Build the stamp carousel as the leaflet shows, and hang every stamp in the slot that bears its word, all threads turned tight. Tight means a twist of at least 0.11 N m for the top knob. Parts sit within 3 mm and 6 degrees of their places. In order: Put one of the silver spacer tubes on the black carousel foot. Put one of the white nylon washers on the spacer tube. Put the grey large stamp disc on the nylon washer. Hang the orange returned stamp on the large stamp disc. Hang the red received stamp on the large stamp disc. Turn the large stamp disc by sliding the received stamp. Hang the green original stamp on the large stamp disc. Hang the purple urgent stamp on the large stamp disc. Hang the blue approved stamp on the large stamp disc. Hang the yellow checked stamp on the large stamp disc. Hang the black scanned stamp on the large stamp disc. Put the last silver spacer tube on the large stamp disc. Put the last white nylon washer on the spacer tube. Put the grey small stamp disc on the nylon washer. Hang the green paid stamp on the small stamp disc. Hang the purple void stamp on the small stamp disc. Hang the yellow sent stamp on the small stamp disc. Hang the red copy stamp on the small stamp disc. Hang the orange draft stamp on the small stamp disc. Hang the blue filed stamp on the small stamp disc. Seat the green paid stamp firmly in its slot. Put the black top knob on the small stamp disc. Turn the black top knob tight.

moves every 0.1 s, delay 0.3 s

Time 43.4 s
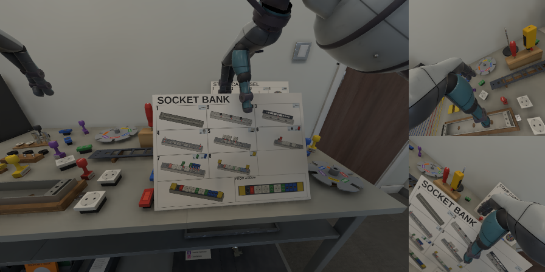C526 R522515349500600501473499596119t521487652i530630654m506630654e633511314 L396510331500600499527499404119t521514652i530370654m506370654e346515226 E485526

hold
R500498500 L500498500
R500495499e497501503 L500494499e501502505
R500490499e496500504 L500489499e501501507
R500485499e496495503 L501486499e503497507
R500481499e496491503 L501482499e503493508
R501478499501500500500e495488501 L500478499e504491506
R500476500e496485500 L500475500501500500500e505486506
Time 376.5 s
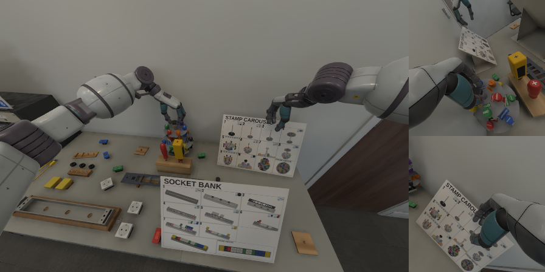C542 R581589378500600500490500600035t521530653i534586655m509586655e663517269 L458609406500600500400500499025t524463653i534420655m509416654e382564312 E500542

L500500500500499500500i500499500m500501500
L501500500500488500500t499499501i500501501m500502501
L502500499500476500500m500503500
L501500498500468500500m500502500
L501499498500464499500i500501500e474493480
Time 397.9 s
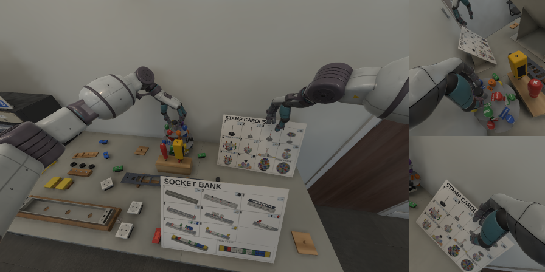C542 R581590378500600500490500600035t521530653i534586655m509586655e663517269 L458610407500600500400499498035t522469653i533414654m509414654e382566312 E500542

L500500498501463499500
L501499499501463499500
L501500499501463499500e487501488
L501500499501463499500
L501501500501462500500
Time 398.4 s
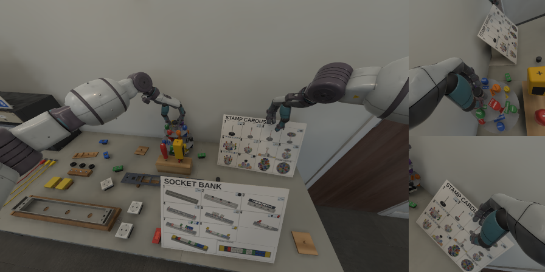C542 R581589378500600500490500600035t521530653i534586655m509586655e664517269 L459610406499600499419499442034t522469653i534414654m509414654e370564303 E500542

L501500500501462500500
L502500500501461500500
L501500500500457500500e517504514
L501499501500453501500
L502499501500451501500
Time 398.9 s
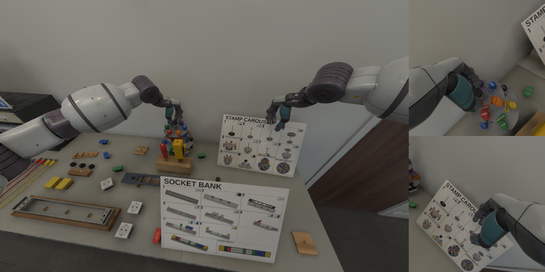C542 R581589378500600500490500600035t521530653i534586655m509586655e664517269 L459610406501600499476499403034t522469653i534414654m509414654e370566302 E500542

L502500501500449501500e541506529
L501500502500448502500
L502500501500450502500e547497530
L502500500499458502500e538483526
L500499501499468502500e527470521
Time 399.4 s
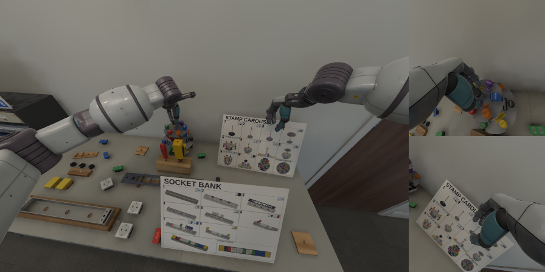C542 R581589378500600499490501600035t521530653i534586655m509586655e663517269 L459610406503600500562498421034t522469653i534414654m509414654e388570315 E500542

L499499501499482502500e515476513
hold
hold
L500499500
hold
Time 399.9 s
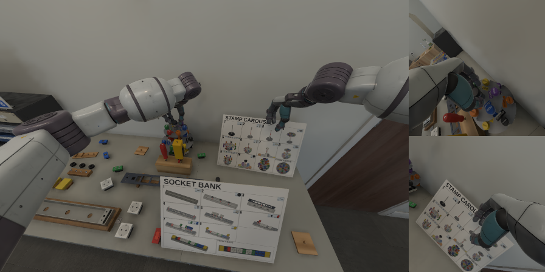C542 R581590378500600499490501600035t521530653i534586655m509586655e663517269 L460610407501600501595499469034t522469653i534414654m509414654e399561323 E500542

hold
L501500500
hold
hold
Li500499500
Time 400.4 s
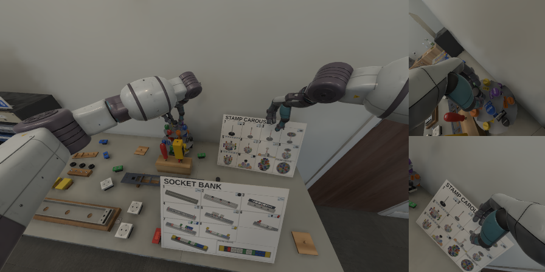C542 R581589378500600500490501600035t521530653i534586655m509586655e663517269 L460610406500600500595500468034t522469653i534414654m509414654e399561323 E500542

Lt499496499i500503500m500503500
Lt499495499i500504500m500504500
Lt500495500m500504500
Li500504500m500499500
Lt500498500i500504500m500499500
Lt500497500i500504500
Lt500496500i500504500
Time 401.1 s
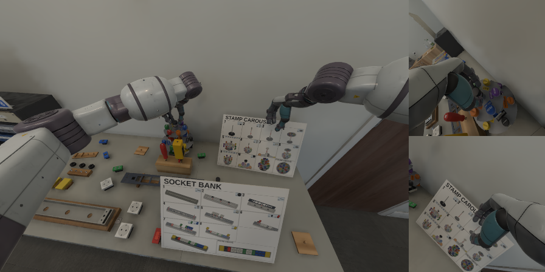C542 R581589378500600500490501600035t521530653i534586655m509586655e664517269 L460610406500600500595500468026t521464653i534418654m509417654e399561323 E500542

Li500504500
Lt500501500i500499500
Lt500497499i500501500m500502500
Lt501494498i499502499m500504499
Lt501493498i499504499
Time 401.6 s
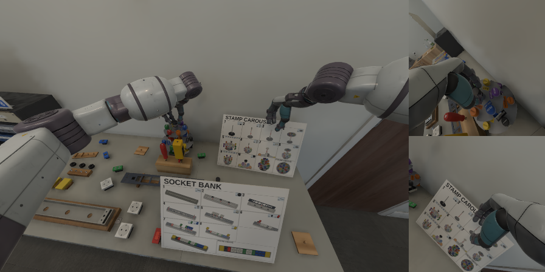C542 R581589378500600500490500600035t521530653i534586655m509586655e664517269 L460610406500600500595500468022t521462653i534422655m509416654e399561323 E500542

L500500500500508500500e491487498
L500500499500520500500t500495499e479479493
L499500498500534500500
L499500498500545500500t500494499m500503499
L498500498500550499500t500493498i500503499m500504499
L497500499500552499500t500492498
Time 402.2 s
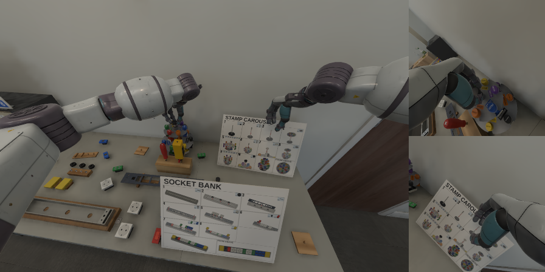C542 R581590378500600500490500600035t521530653i534586655m509586655e663517269 L460610406500600500582500442020t522460653i533423654m509417654e391555320 E500542

L497500499501551499500e459497469
L497500500501548499500
L497500501500545498500
L497500502500540498500
L497500502500536498500e488498489
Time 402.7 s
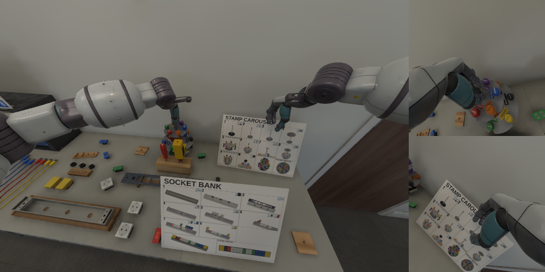C542 R581589378500600500490500600035t521530653i534586655m509586655e664517270 L460610406498600499502499400019t523461653i534424654m509418654e371553306 E500542

L497500502500534498500
L497500503500534499500
L497500503500534499500
L498501504500534499500t497492498
L498501504500535499500
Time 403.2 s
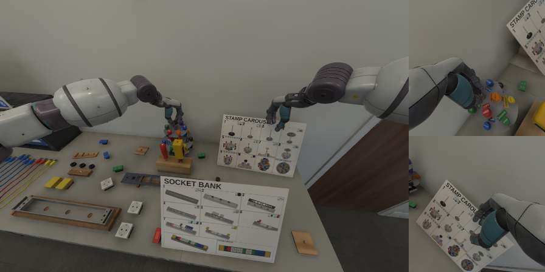C542 R581589378500600500490500600035t521530653i534586655m509586655e663517270 L459610405499600500437499423019t523461653i534423654m509418654e367553302 E500542

L499500504499537500500e525524517
L499500504499535500500e532532519
L500501503499531500500e531523519
L500501503499522500500
L500501502499511501500
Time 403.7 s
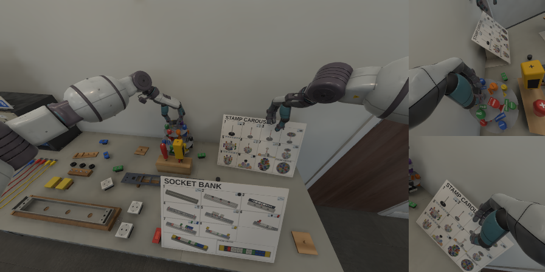C542 R581589378500600500490500600035t521530653i534586655m509586655e664517270 L458610406500600500402500478019t523460653i534423654m509418654e376564308 E500542

hold
hold
L500501502500500500500
Lt496492498
hold
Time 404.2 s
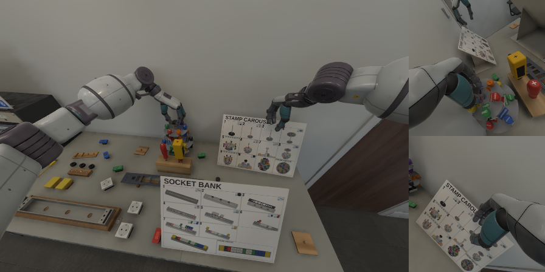C542 R581589378500600500490500600035t521530653i534586655m509586655e664517270 L458610406500600500400500499019t523460653i534423654m509418654e382565312 E500542

Lt497495498i500502499m500502499
Lt500499500i500501500m500501500
Lt501501500i500499500m500499500
Lt500501500
Li500499500m500499500
Lt499500500i499500500m500498500
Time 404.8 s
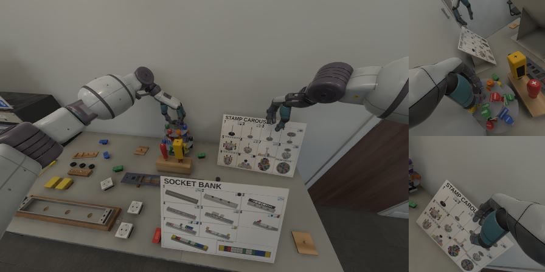C542 R581589378500600500490500600035t521530653i534586655m509586655e664517270 L458610406500600500400500499020t523461653i534423654m509418654e382565312 E500542

Lt499503500i499497500m500496500
Lt498506500i499494500m500496500
Lt497507499i499494499m500498500
Lt498504500i500496500
L500500500500496500500i500499500m500502500
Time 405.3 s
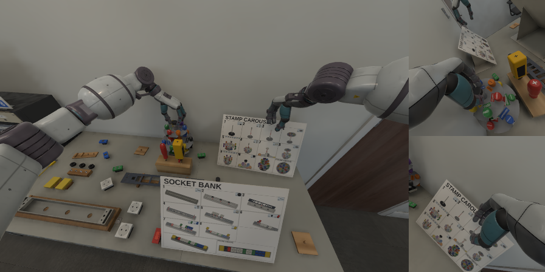C542 R581589378500600500490500600035t521530653i534586655m509586655e663517269 L458610406500600500400500499027t524464653i534419655m509414654e382565312 E500542

L501500500500484500500
L502500499500473500500
L501500498501466499500
L501500498501463499500e474494480
L500500499501462499500
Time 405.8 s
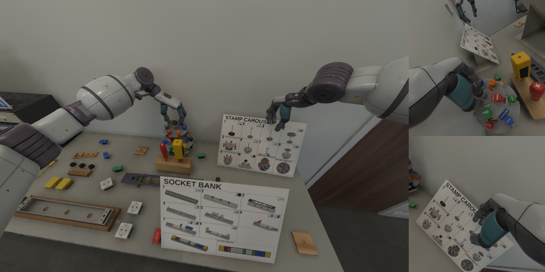C542 R581589378500600499490501600035t521530653i534586655m509586655e663517269 L459610406499600499402499483035t521470653i533414654m509415654e378566308 E500542

L501499499501463499500e485499486
L501500499501463499500
L501500500501463499500
L501500500501463500500
L501500499501461500500
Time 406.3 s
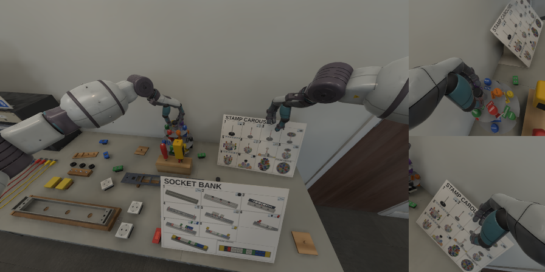C542 R581589378500600500490500600035t521530653i534586655m509586655e664517269 L459610406500600499435499424034t521470653i533415654m509415654e369564301 E500542

L502500500501458500500
L502500500500455501500e523504519
L502500501500452501500
L502499502500449501500e539505529
L502500501500448502500
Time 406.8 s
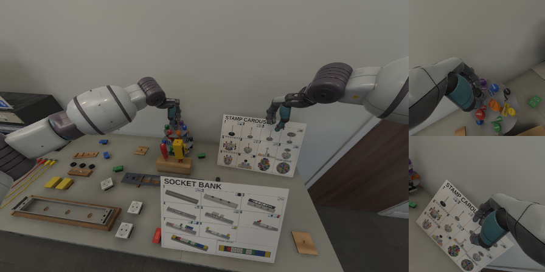C542 R581589378500600500490501600035t521530653i534586655m509586655e664517270 L460611406502600499504499400034t521470653i533415654m509415654e374567305 E500542

L501499501500449502500e549502530
L501500501499455502500e541487526
L501499501499464502500e531471523
L500500500499478502500e518474515
hold
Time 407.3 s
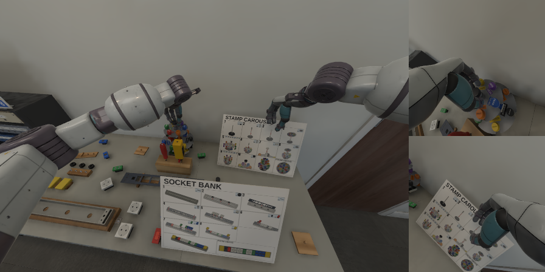C542 R581589378500600500490501600035t521530653i534586655m509586655e663517269 L460610406502600501583498444034t521470653i533415654m509415654e395567319 E500542

hold
hold
hold
hold
Lt500496500i500502500m500503500
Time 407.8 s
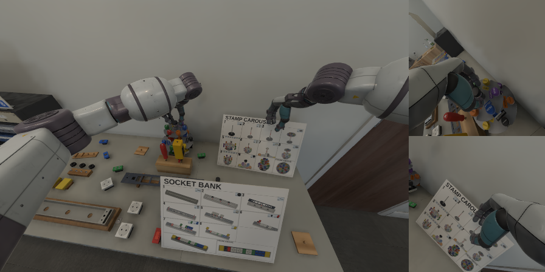C542 R581590378500600499490501600035t521530653i534586655m509586655e663517269 L460610406500600500595500468034t521470653i533415654m509415654e399561323 E500542

Lt500494500i500504500m500505500
Lt500494500m500505500
Lt500495500i500504501m500499500
Lt500495499i500504500
Lt500495500i500505500
Li500506500
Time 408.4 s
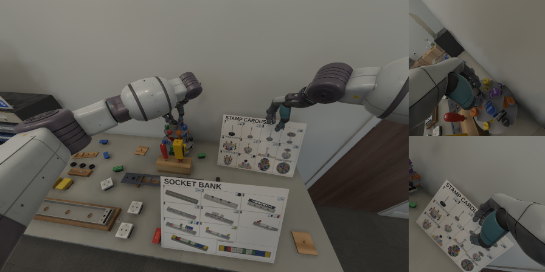C542 R581590378500600500490500600035t521530653i534586655m509586655e664517269 L460610406500600500595500468025t522463653i533418655m509417655e399561323 E500542

Lt500501500i500501500m500501500
Lt500498499i500502499m500504499
L500500500t501494497i499503498m500505498
L500500500500504500500t501492498e496493500
L500499500500514500500t500494498m500503499e485481496
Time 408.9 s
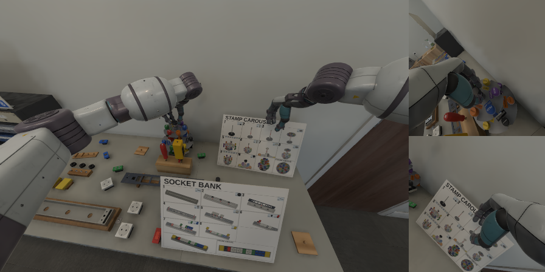C542 R581590378500600500490500600035t521530653i534586655m509586655e663517269 L460610406500600500595500468022t521461653i534422655m509416655e399561323 E500542

L500499499500525500500
L499499499500536500500e465486483
L499500499500543500500t500493498i500503499m500504499
L498500499500545499500t501492498
L498499499500545499500t500491498
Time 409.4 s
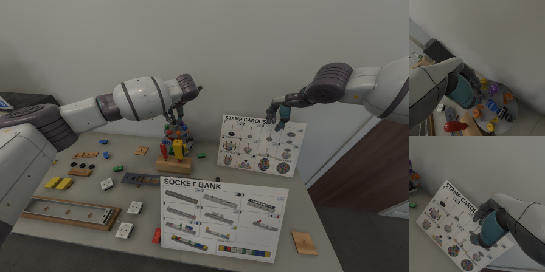C542 R581590378500600499490501600035t521530653i534586655m509586655e663517269 L460611406499600499578500437020t522460653i533423654m509417654e390554320 E500542

L497499500501545499500
L497499500501541498500
L497499501500532498500
L497500502500522498500
L498500502501511498500
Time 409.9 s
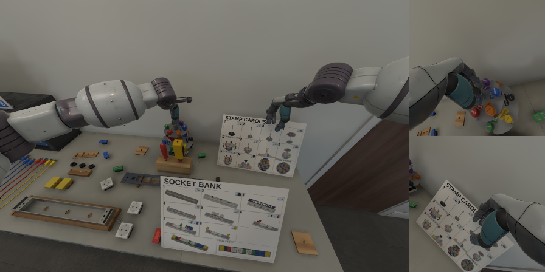C542 R581589378500600500490500600035t521530653i534586655m509586655e663517270 L460610406498600500506500400019t523461653i534424654m509418654e372553307 E500542

hold
Lt498491498
hold
Lt499495499i500501500m500501500
Lt500499500i500501500
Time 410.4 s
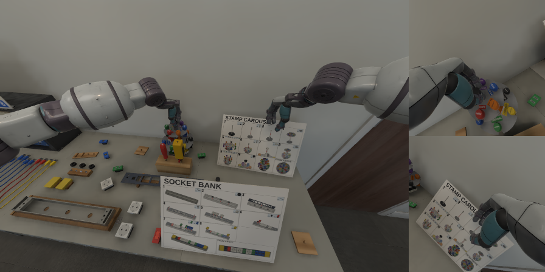C542 R581589378500600500490500600035t521530653i534586655m509586655e663517270 L459610406500600500486500401019t523461653i534424654m509418654e368554303 E500542

Lt500501500i500499500m500499500
hold
L499500502i500498500m500498500
Lt499500499i500498500m500498500
Lt499503499i500495500m500496500
Lt499503499i500496500
Lt499503500m500499500
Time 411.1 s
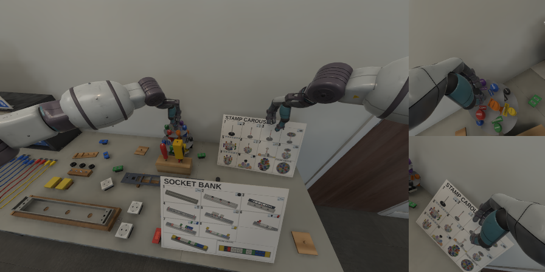C542 R581589378500600500490500600035t521530653i534586655m509586655e663517269 L459610406501600500486500401024t524464654i534422654m509416654e368554303 E500542

Lm500501500
L500500500500497500500t499502500i500499500
L501500500499489500500i500498500e506497506
L502500500499480500500
L502499500500473501500t499501500
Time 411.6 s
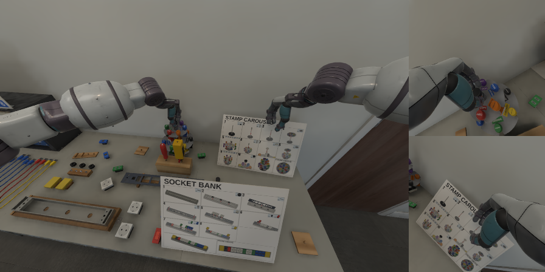C542 R581589378500600500490501600035t521530653i534586655m509586655e664517269 L459610406500600500488500401031t523468653i534418654m509415654e368554303 E500542

L501501500500470501500i500499500
L501500501500474500500e519500515
L501500501500481500500
L500499500500490501500i500499500
hold
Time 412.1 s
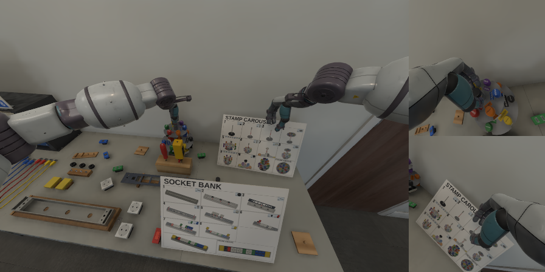C542 R581590378500600499490501600035t521530653i534586655m509586655e663517269 L460611406501600500533499406033t522469653i534416654m509415654e376555310 E500542

hold
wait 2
L498500499
L496500499
hold
hold
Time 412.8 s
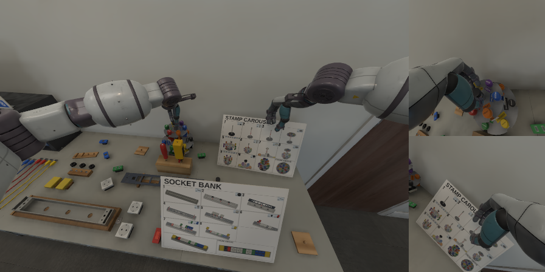C542 R581590378500600500490501600035t521530653i534586655m509586655e663517269 L460611406500600500541500409034t522469653i534415654m509415654e378555311 E500542

hold
Lt500499500m500501500
Lt500496500i500503500m500505500
hold
Lt500496500m500505500
Lt500497500i500503500m500505500
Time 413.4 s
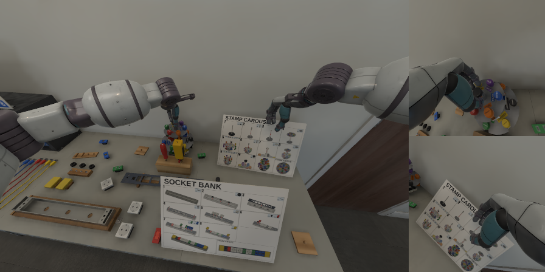C542 R581590378500600500490501600035t521530653i534586655m509586655e663517269 L459611406500600500541500409032t522468653i534415654m509416654e377555311 E500542

Lm500505500
Lt499502500i500503501m500505500
L500501500i500503501m500499500
Li500504500
Li500506500
Lt500499500i500501500m500501500
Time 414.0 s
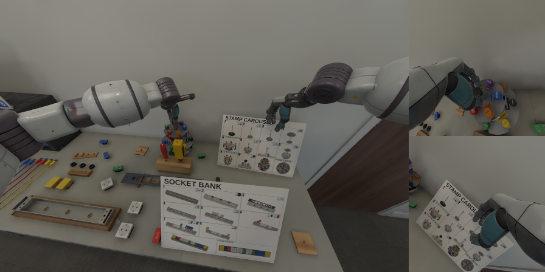C542 R581590378500600500490500600035t521530653i534586655m509586655e663517269 L459610406500600500541500409024t522466653i534420655m509423655e377555311 E500542

Lt501491498i499504498m500505498
Lt502483496i498508497m499509497
Lt502482495i498509497m499509496
Lt501487497i499507498m499507498
Lt501487497i499508498
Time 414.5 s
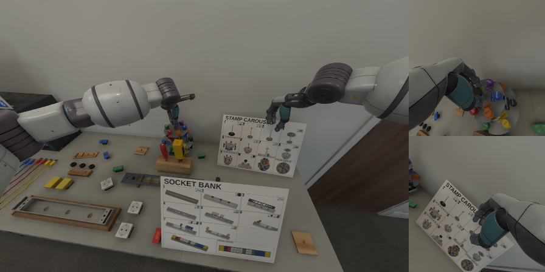C542 R581590378500600499490501600035t521530653i534586655m509586655e663517269 L459611406500600500541500409020t521464652i534423654m509423654e377555311 E500542

hold
Lm500507497
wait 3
L500500499500511500500
L500501499500523500500
L499501499500528500500t501485496i499508497m500507497e481497485
L499501499500529500500t501482495i498509497m500508497
L499502499500529499500t501480494i498511496m500510496
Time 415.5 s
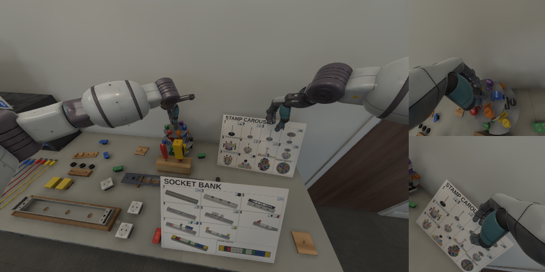C542 R581590378500600499490501600035t521530653i534586655m509586655e663517269 L459611406500600500530500405019t521463653i534423655m509424654e374555308 E500542

L499502499500529499500t501481494i498511497
L499501499500529499500e489496490
L499501499500529499500
L498502499500529499500
L498502499499528500500
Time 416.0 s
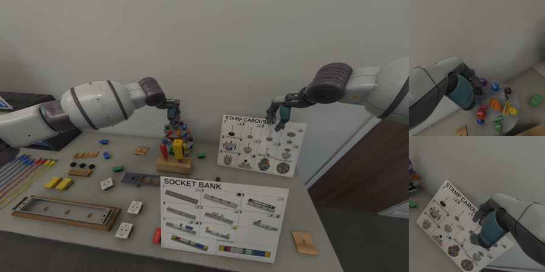C542 R581590378500600500490500600035t521530653i534586655m509586655e663517269 L458611406499600500477500403019t521463652i534423654m509423654e367553302 E500542

L499501500499522500500
L499502499499516500500
L499501499500509500500
hold
L499501499499501500500
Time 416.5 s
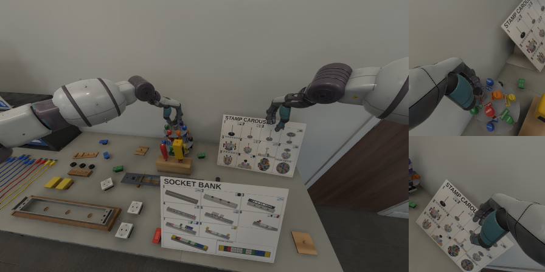C542 R581590378500600499490501600035t521530653i534586655m509586655e663517269 L458611406500600500435500424019t523462653i534423655m509424654e366554301 E500542

Lt497482494i498512496m499509496
hold
hold
L499501499500504500500
L499501499500508500500
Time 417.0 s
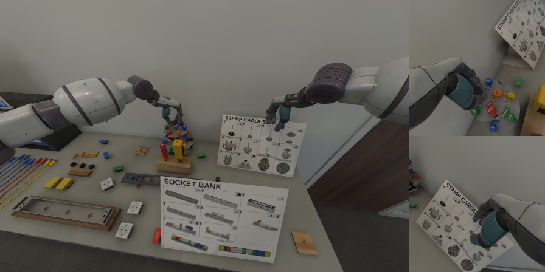C542 R581590378500600500490501600035t521530653i534586655m509586655e663517269 L458611406500600500431500428019t524462653i534422655m508424654e367554301 E500542

L499501499500510500500
L499501499500509500500e502499503
L499501499499506500500
Lt496482494
hold
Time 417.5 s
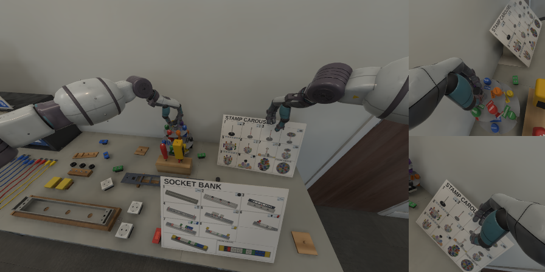C542 R581590378500600500490501600035t521530653i534586655m509586655e663517269 L458611406500600501423501437019t524462652i534422655m508424654e367554302 E500542

hold
L499501499500504501500
L499501499500508501500
L499501499500510500500
L499501499500509500500t495482494
